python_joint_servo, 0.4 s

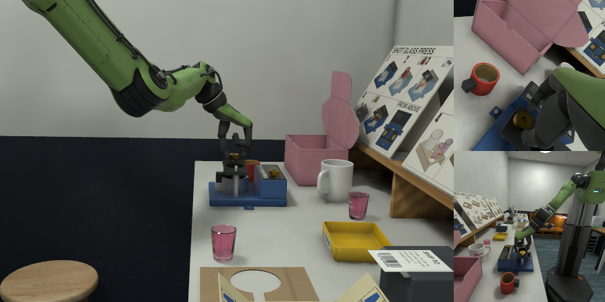R joints 17 34 76 -77 62, 514 -505 107, 0 0 -100, 38 -92 0, 16, tips 8 25 123, 16 69 125, 7 43 74, -10 40 66. Torso joints 814. Base. Camera -763 -679 383, 97 15 -21, 16 -99 2
arm.servo_j([0.303, 0.592, 1.331, -1.352, 1.080])
arm.gripper.move(0.016)
arm.move_thumb(0.008, 0.025, 0.123)
arm.move_index(0.016, 0.069, 0.125)
arm.move_middle(0.007, 0.043, 0.074)
arm.move_ring(-0.010, 0.040, 0.066)
torso.move(0.814)
base.move(0.000, 0.000, 0.000)

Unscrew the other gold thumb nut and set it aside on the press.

arm.servo_j([0.307, 0.587, 1.333, -1.353, 1.071])
arm.gripper.move(0.017)
arm.move_thumb(0.015, 0.024, 0.124)
arm.move_middle(0.006, 0.043, 0.074)
base.move(0.000, 0.000, 0.001)
